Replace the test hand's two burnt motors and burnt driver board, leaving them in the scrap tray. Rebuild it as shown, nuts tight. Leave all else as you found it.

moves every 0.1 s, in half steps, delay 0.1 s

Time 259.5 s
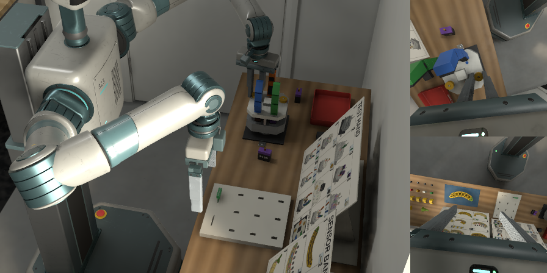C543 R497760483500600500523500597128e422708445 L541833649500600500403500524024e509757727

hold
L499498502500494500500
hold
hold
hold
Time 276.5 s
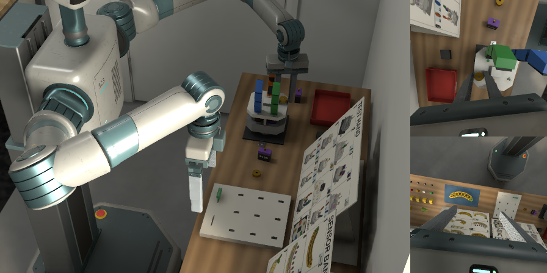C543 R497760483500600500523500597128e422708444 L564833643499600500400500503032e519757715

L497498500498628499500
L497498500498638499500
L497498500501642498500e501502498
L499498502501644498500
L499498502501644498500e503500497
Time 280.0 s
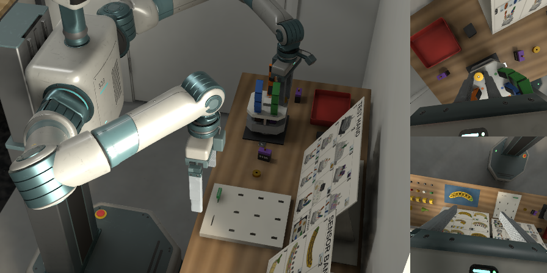C543 R497760483500600500523500597128e422708444 L564833644500600500460500408027e519758716

Re504496501 L498498499500362500500e504496495
L500498500500358500500
L499498502500356500500
Re503500503 L499498502500356500500e503498497
L499498502500356500500
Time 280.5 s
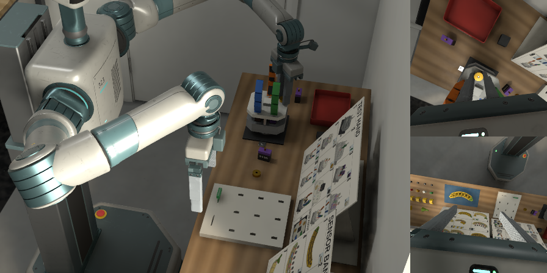C543 R497761483500600500523500597128e422708444 L564833644500600500558500418026e519757716

L499498502500356500500
L500498500500356500500e503500497
Re507504501 L500498500500358500500
L500498500500358500500e503498497
L500498500500358500500
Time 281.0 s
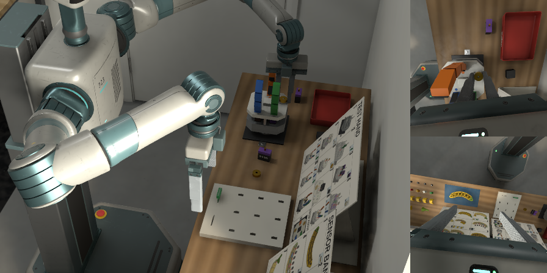C543 R497761483500600500523500597128e422708444 L564833644500600500600500508026e519757715

L500498500500356500500e501494496
L500498500500356500500
L500498500500356500500
L500498500500356500500e501496498
L500498500498356499500
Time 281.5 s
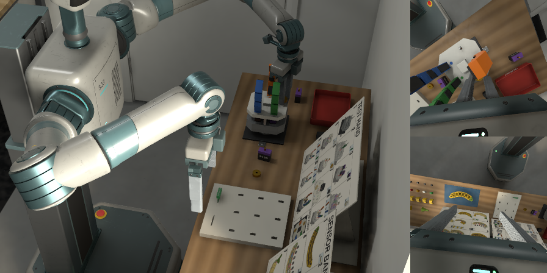C543 R497760483500600500523500597128e422709445 L564833644500600500543500590026e519757715

L500498500498356499500
L500498500498358499500
L500498500498358499500e500498500
L500498500498356499500
L500498500498356499500
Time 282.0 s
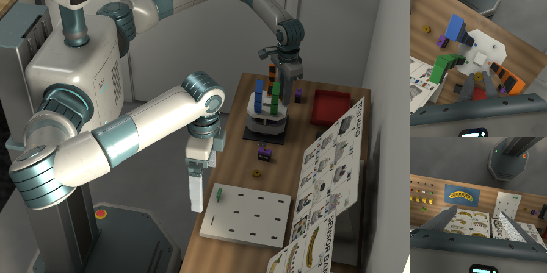C543 R497760483500600500523500597128e422708444 L564833644500600500444500583026e519756715

L500498500498356499500e500500500
L500498500498358499500
L500498500498368499500
L500498500498406499500
hold
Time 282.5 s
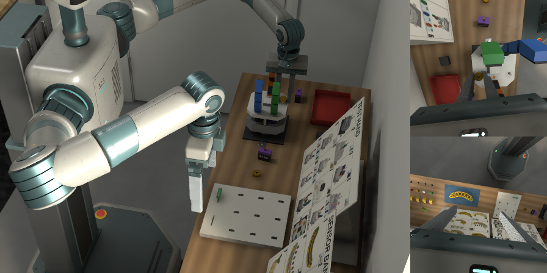C543 R497760483500600500523500597128e422708444 L564833643499600500400499502026e519756715

L500498500501480498500
hold
hold
hold
hold
L499498502498514499510e500496500
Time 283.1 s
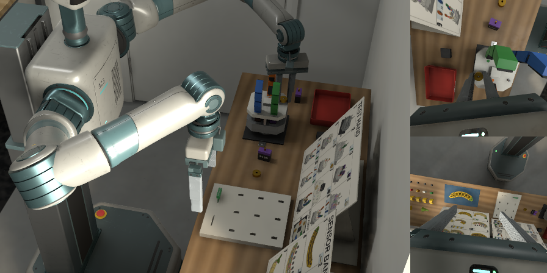C543 R497760483500600500523500597128e422708444 L564833643499600500400499493026e519757715

L499498502498530499506
L497500500500568500500
L497500500501602498500
L497500500501628498500e503502497
L499498502500638500500
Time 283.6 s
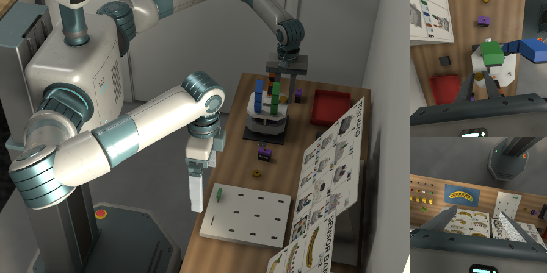C543 R497761483500600500523500597128e422708444 L564833643500600500406500534032e519757715

L499498502500642500500
L499498502500644500500e501500496
L497498500500644500500
L497498500500644500500
L497496500500642500500e503500497
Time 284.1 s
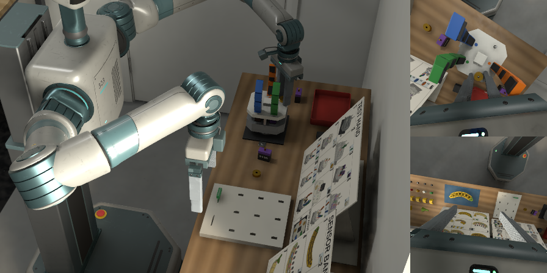C543 R497761483500600500523500597128e422709445 L564833643500600500481500598032e519757715

L499498502501642498500
L499498502501642498500
Re504500501 L497500500501644498500e504500495
L498498499500644500500
L498498499500644500500
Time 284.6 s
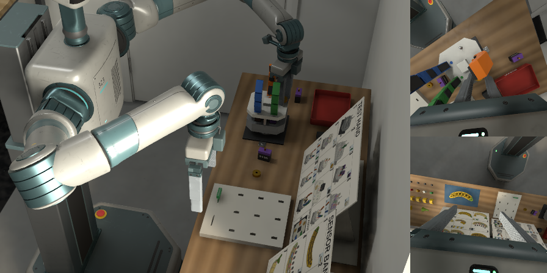C543 R497761483500600500523500597128e422708444 L564833644500600500575500566032e519757715

L499498502500644500500e503500497
L499498502501644498500
L499498502501642498500
L497498500500642500500
L497498500500642500500e501500496
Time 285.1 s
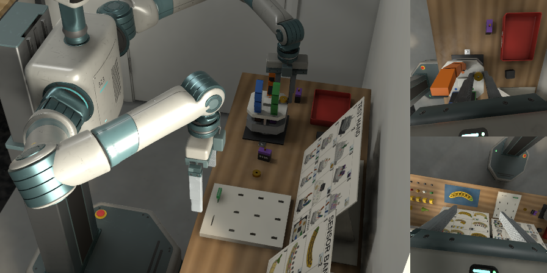C543 R497760483500600500523500597128e422707444 L564833643500600500595500469032e519757715

L499498502500644500500
L499498502500644500500
L500496500500644500500e503500497
L497498500500642500500
L497498500500642500500
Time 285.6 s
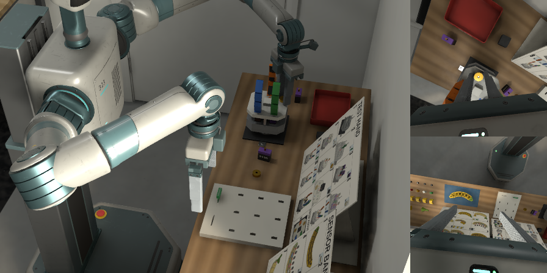C543 R497760483500600500523500597128e422708445 L564833644500600500521500402032e519757715

L497500500500642500500e501502498
L499500502498634499500
L499498502498594499500
L499498502500550500500
L498498499500518500500
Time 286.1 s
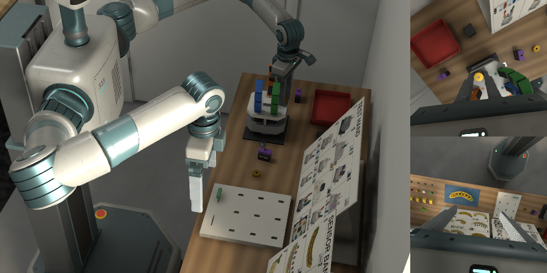C543 R497761483500600500523500597128e422708444 L564833644500600500437500422032e519758716

L498498499
hold
hold
L499498502500488500468
L499498502500472500500
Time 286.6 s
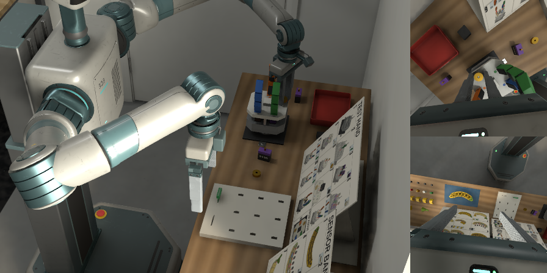C543 R497760483500600500523500597128e422708444 L564833643500600500435500424026e519758715

L499498502500434500500e501498498
L499498502500398500500
L497498500500372500500
Re503500503 L497498500500360500500e503496497
L497498500500358500500
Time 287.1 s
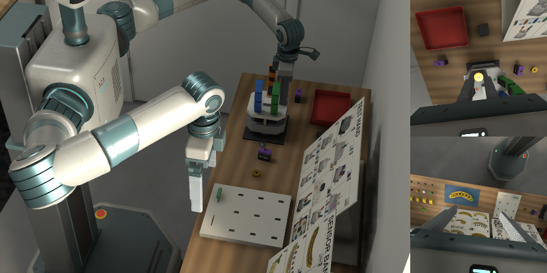C543 R497761483500600500523500597128e422708444 L564833644500600500499500400026e519757715

L497498500500358500500
L497498500500358500500e501500498
L497498500500356500500
L497498500500356500500
Re503500503 L497498500500356500500e504498495
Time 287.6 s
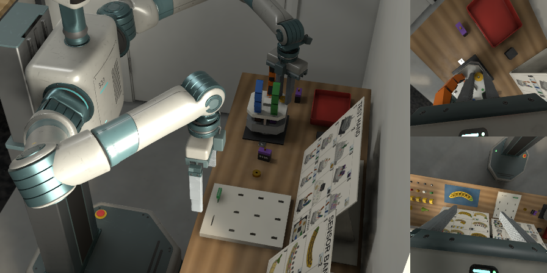C543 R497760483500600500523500597128e422708445 L564833644500600500586500449026e519757716

L498498499500356500500
L498498499500356500500
L498498499500356500500e503500497
Re508504499 L498498499500358500500
L498498499500358500500e501498498
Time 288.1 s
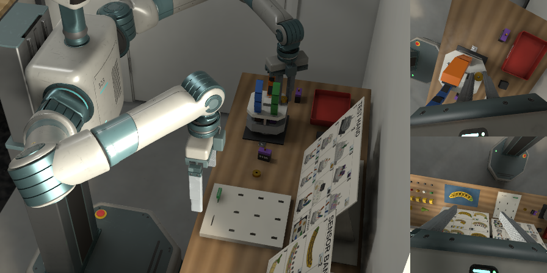C543 R497760483500600500523500597128e422707445 L564833644500600500588500548026e519757715

L500498500500356500500
L500498500498356499500e501496498
L500498500498356499500
L500498500498356499500
L500498500498356499500e501498496
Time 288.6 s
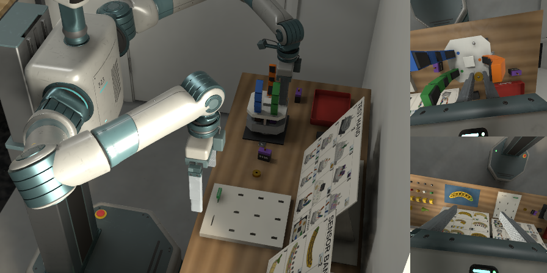C543 R497760483500600500523500597128e422708444 L564833644500600500503500600026e519757715

Re505504504 L500498500498358499500
L500498500500358500500
L500498500500358500500
L500498500498356499500
L499498502498358499500
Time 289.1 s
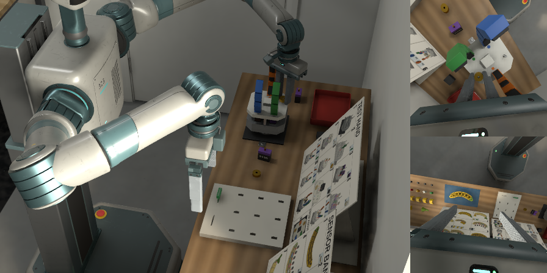C543 R497760483500600500523500597128e422708445 L564833643500600500415500553026e519756715

L499498502498366499500
L499498502500406500500e501500498
L499498502500448500500
hold
hold
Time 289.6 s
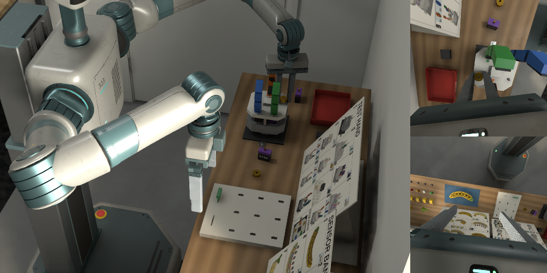C543 R497760483500600500523500597128e422708444 L564833643500600500400500494026e519756715

hold
hold
L499498502501512498510
L499498502501528498506
L499498502500566500500
L497498500500602500500e501502498
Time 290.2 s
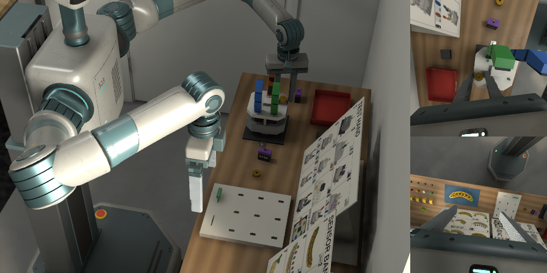C543 R497760483500600500523500597128e422708444 L564833644500600500400500503032e519756715

L497498500500628500500
L497498500500640500500e501500498
L499500502500642500500
L500498500500642500500
L500498500500642500500e502500494
